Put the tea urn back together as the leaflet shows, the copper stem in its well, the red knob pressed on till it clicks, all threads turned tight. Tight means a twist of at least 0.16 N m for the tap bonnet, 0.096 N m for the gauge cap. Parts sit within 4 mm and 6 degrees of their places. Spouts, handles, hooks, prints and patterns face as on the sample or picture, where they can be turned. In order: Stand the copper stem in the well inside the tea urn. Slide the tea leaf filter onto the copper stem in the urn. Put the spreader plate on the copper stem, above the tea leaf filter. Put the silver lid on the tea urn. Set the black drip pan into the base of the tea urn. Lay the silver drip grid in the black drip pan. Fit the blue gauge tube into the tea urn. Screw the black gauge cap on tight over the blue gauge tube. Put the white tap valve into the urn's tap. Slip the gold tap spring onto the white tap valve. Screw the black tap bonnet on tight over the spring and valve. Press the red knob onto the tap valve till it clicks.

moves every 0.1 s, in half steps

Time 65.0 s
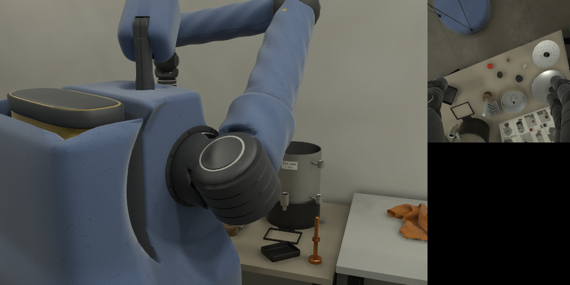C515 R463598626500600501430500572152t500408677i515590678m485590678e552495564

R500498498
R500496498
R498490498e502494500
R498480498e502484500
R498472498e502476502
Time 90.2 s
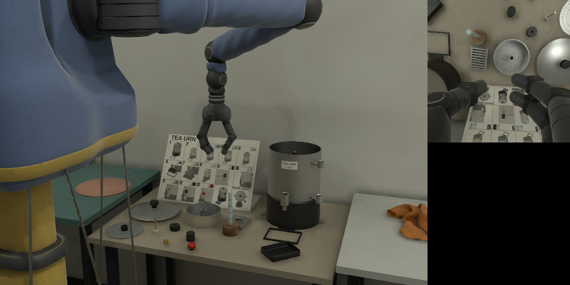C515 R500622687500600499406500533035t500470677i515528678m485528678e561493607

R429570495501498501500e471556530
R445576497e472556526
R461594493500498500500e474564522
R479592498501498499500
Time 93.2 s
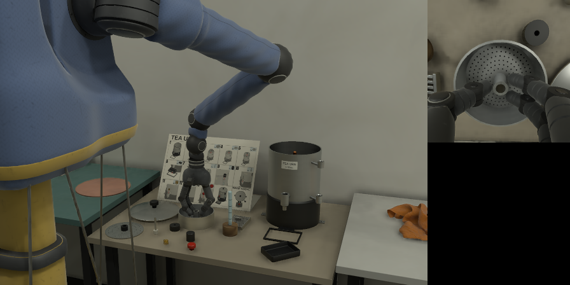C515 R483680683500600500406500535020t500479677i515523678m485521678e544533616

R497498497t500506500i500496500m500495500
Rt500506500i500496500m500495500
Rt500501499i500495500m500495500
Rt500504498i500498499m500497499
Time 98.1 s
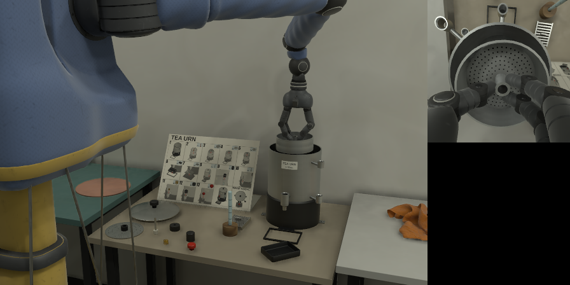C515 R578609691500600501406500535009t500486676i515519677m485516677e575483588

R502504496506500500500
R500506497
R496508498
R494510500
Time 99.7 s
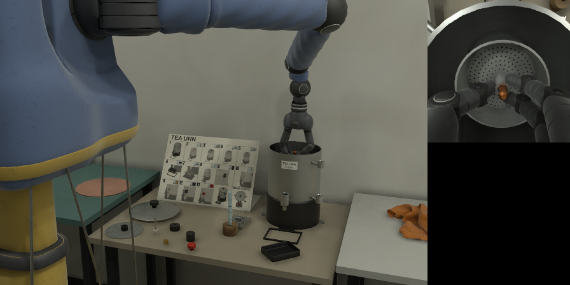C515 R578629691499600503406498535009t500485676i515519677m485516677e574495589

hold
hold
hold
hold
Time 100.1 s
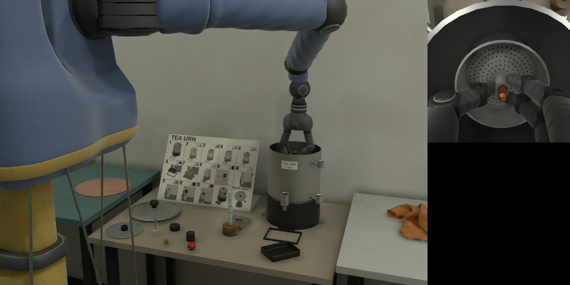C515 R578630691500600503406498535009t500485676i515519677m485516677e574495589

R497498500500502500500t500512495i500489496m500491497
R497496500500504500500t500504499i500496499m500497499
R496494498500504500500t500499500i500501500m500501500
R496494498500504500500t500498500i500502500m500502500
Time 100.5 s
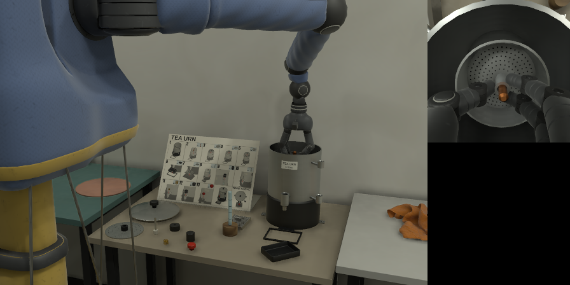C515 R578630691499600503407498537012t500484677i515520678m485517678e574496589

Rt500497500i500503500m500503500
R497490500t500496500i500504500m500504500
R497468500t500487500i500511500m500512500
R497442497t500489500i500509500m500509500
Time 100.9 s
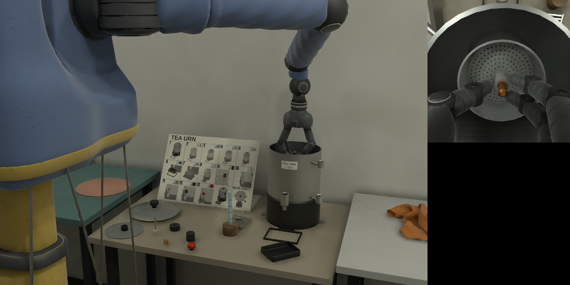C515 R578626691499600503408498538027t500476677i515527678m485524678e574494589

R497420494i500504500
R496406490i500499500e508450485
R484408477
R467424465
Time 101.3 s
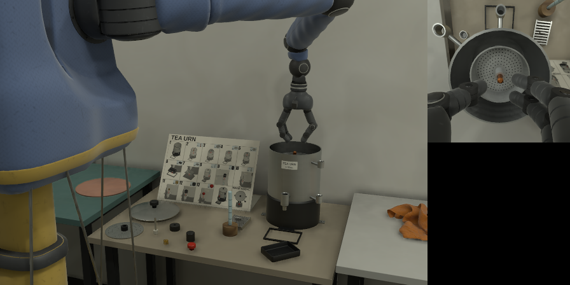C515 R576607687500600504407498538035t500471677i515528678m485528678e577484583

R437458466499498501500
R409496467497498500500
R396518474
R399524477e495512513
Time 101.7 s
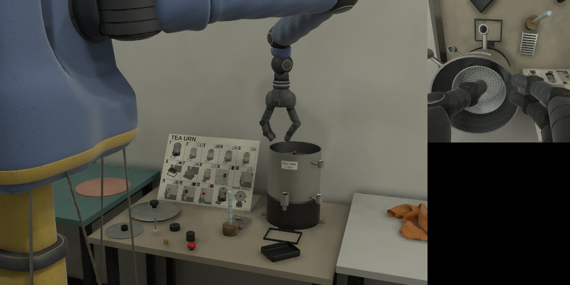C515 R558607681500600503407499537035t500471677i515528678m485528678e579482579

R397526476499498501500
R396528477
R399530477
R400528479499498501500
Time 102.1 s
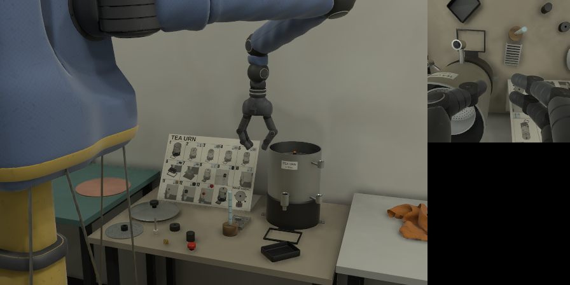C515 R536614676500600503407499536035t500471677i515528678m485528678e578485582

R400530479e486522529
R400530481
R397532481
R400534481
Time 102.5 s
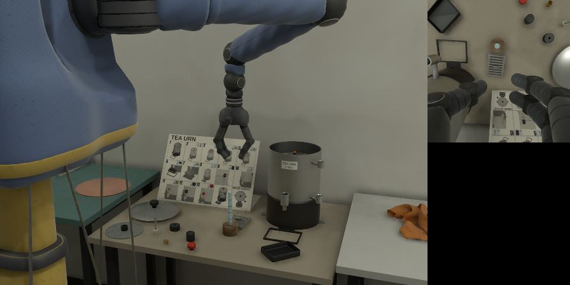C515 R515621672500600502407499536035t500471677i515528678m485528678e574490590

R399530483500498500500e473530542
R399528483e469526546
R399530483499498501500e467532544
R399530486e462532550
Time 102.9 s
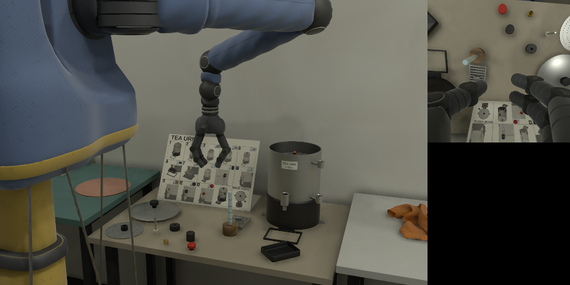C515 R494628669500600502406499535035t500471677i515528678m485528678e567496600

R399532483
R400530484500498500500
R400528487
R399532486
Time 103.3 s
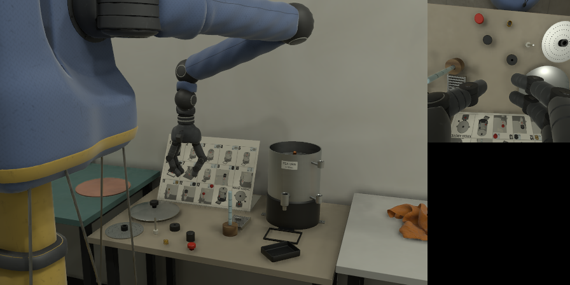C515 R472635666500600502406499534035t500471677i515528678m485528678e557504611

R398530488e442536552
R398530488500498500500
R398532488
R400536487
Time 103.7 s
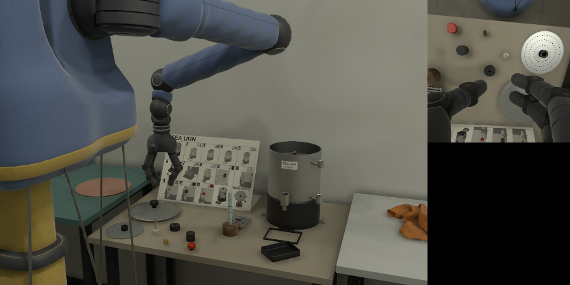C515 R451643664500600501406499533035t500471677i515528678m485528678e543512623

R401534488500500500500e431538546
R401538491500498500500
R404542494
R407548494
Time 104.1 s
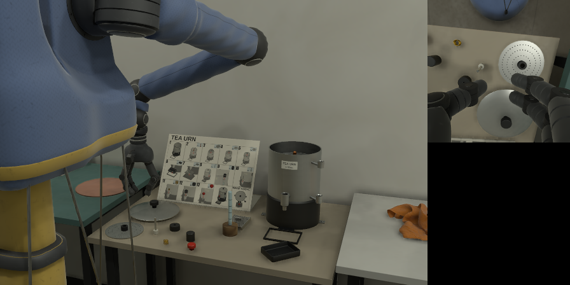C515 R430652662500600501405500532035t500471677i515528678m485528678e527522633

R412556497500498500500
R422564502e426554523
R447576508e443552512
R473582515500500500500
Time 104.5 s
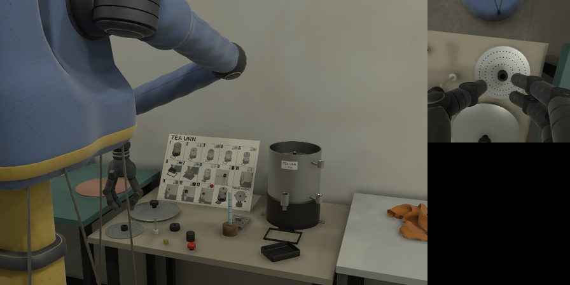C515 R416668663500600500405500531035t500471677i515528678m485528678e511533638

R491574517
R497554514
R498528507
hold
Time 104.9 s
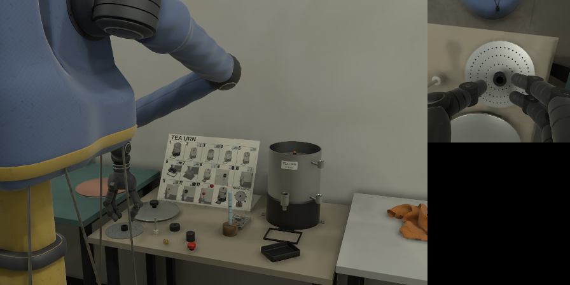C515 R415678666500600500405500531035t500471677i515528678m485528678e506542637

hold
hold
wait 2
R500500500
hold
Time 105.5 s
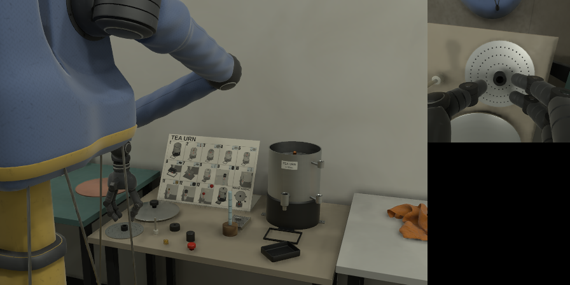C515 R416678666500600500405500531035t500471677i515528678m485528678e507541637

hold
hold
R499520499t500506499i500496500m500496500
R499540499
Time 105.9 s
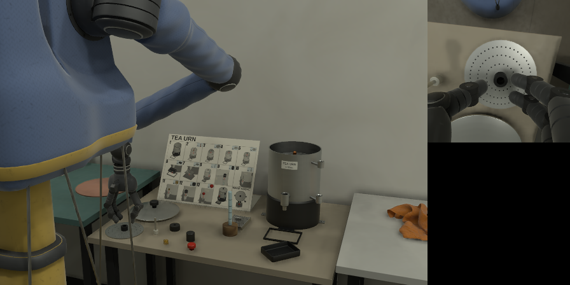C515 R416681666500600500405500531031t500473677i515527678m485526678e507543637

R499542499500498500500t500505500i500496500m500496500
R497530500t500504500i500496500m500496500e490512498
R497514500t500504500i500496500m500496500e494504500
Rt500505500i500496500m500496500
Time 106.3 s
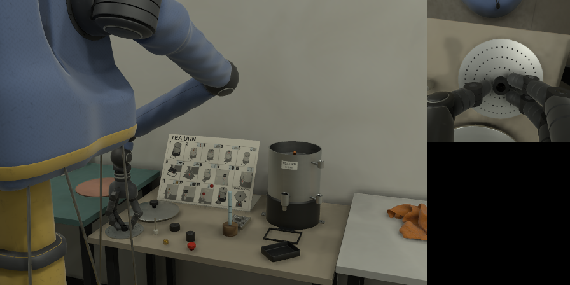C515 R416687666500600500405500530021t500478676i515522678m485522678e504546636

Rt500504500i500496500m500496500
Rt500499500i500496500m500496500
Ri500501500m500496500
Ri500501500m500495500
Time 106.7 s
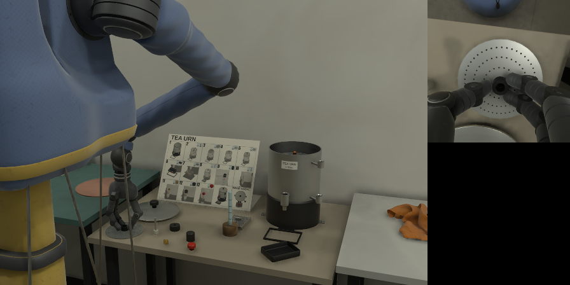C515 R416686666500600500405500530019t500478677i515521678m485518678e505546636

Rm500495500
Rt500503499i500497499m500499499
Rt500508497i500494498m500497498
Rt500509497i500493498m500496498
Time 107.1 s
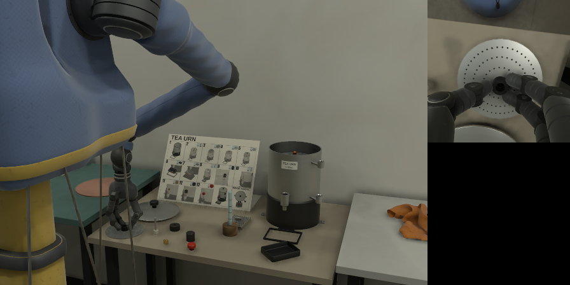C515 R416686666500600500405500530016t500479676i515520677m485517678e505546636

hold
Rt500508497i500493498m500494498
Rt500509497i500492498m500492498
Rt500510496i500492497m500492497
Rt500511496m500492497
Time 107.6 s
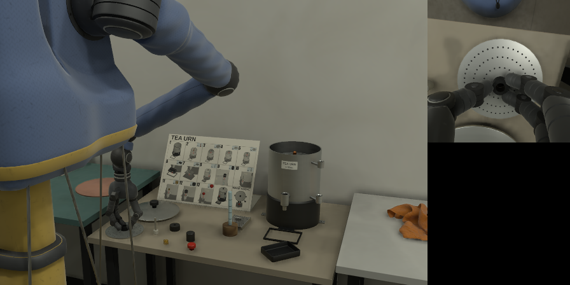C515 R416686666500600500405500530014t500480676i515519677m485516678e505546636

Ri500492497
hold
R499496499
R499476499
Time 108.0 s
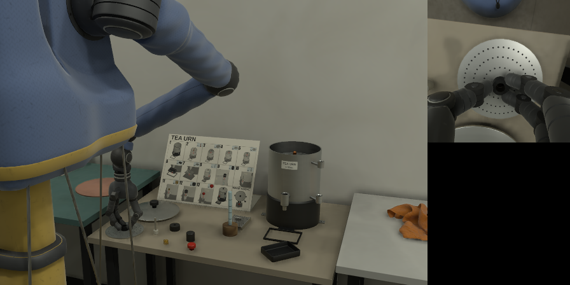C515 R416686666500600500405500530014t500480676i515519677m485515677e505546636

R497452500
R499428501
R500412500e522446512
R507404502t500512496i500490497m500491497e527438511
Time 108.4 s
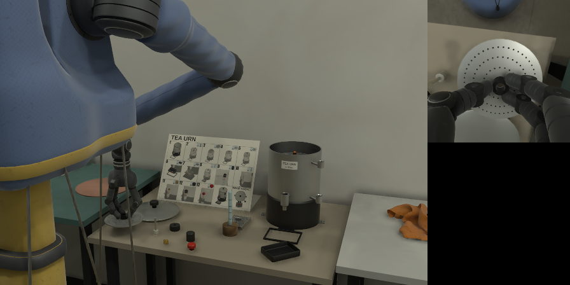C515 R416672666500600501405500530014t500480676i515519677m485515677e509538637

R520404503t500514495i500489497m500490496e535438505
R542412507t500516494i500488496m500488495e548440496
R563426509497502500500t500515494e563442485
R577434512t500515494i500487495e567444478
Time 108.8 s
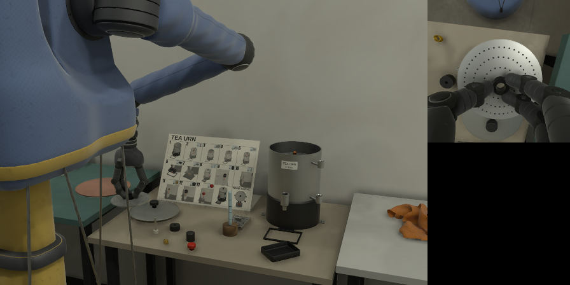C515 R423656667500600501405500530013t500481676i515519678m485515677e519525637

R583440512e572448471
R584444514e569450468
R586446515500502500500e566452465
R586448513
